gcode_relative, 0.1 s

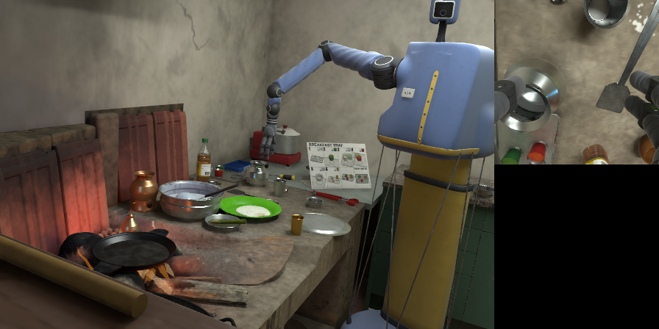R 267 -816 223, 1 -2 -100, 84 54 -1, 114, tips 0 -69 177, 15 68 178, -15 67 178. Base. Camera 1909 1068 748, -61 -76 -23, -79 60 8

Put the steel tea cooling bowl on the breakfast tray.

G91 G1 X-5.6 Y23.0 Z-2.4 A0.2 B0.2 C0.4 S116.0
